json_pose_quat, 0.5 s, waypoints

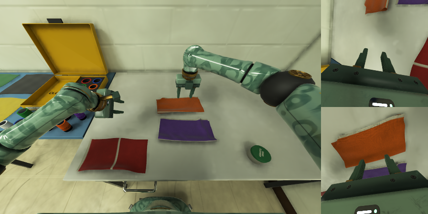R 609 -132 900, 0 -1 -100, -1 -100 1, 57. L 514 191 913, 53 -30 -79, -83 0 -56, 39. Base. Head 0 49. Camera 175 1 1300, 66 0 -75, 0 -100 0
{"right": {"position": [0.609, -0.132, 0.900], "rotation": [0.004, 1.000, -0.003, -0.001], "gripper": 0.057}, "left": {"position": [0.514, 0.191, 0.913], "rotation": [0.101, -0.638, 0.700, -0.306], "gripper": 0.039}, "base": [0.000, 0.000, 0.000], "head": [0.000, 0.849]}

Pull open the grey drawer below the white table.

{"left": {"rotation": [0.102, -0.637, 0.700, -0.306]}, "base": [0.008, 0.008, 0.000], "head": [-0.002, 0.849]}
